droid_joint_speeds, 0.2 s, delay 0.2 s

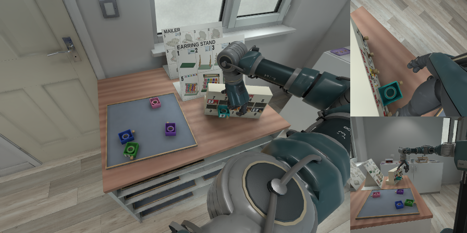R joints 94 113 -94 109 -102 105 14, 230 -590 980, 34 -33 -88, -89 18 -41, 94, tips 15 -8 124, 23 102 125, 6 101 125, -10 40 66, -22 39 59. Torso joints 703. Base. Head -50 48. Camera 101 -67 1423, 43 -51 -74, -77 -64 0

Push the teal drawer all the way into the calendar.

[0.09, 0.04, -0.08, -0.11, 0.14, -0.32, 0.49, 0.02, 0.000, 0.000, 0.000, 0.000, 0.000, 0.000, 0.000, 0.000, 0.000, 0.000, 0.000, 0.000, 0.000, 0.000, 0.000, 0.002, 0.000, 0.000, 0.00, 0.00, 0.00]
